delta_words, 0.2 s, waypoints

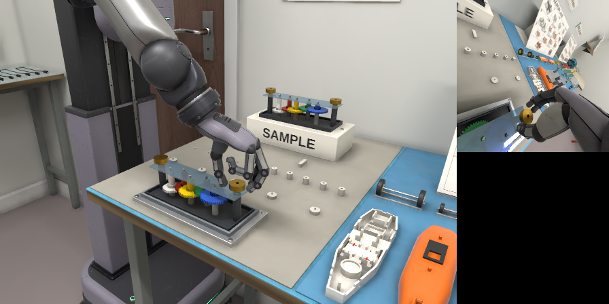R 14 262 486, 0 100 0, 98 0 -21, 30, tips 13 18 105, 20 61 105, 5 60 105, -9 34 55. Base. Camera 342, 0 40 92, 100 0 0

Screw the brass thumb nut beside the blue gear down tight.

R left 1 ccw 4 open 1t501499500i500500500m500499500r500500500 B500500500
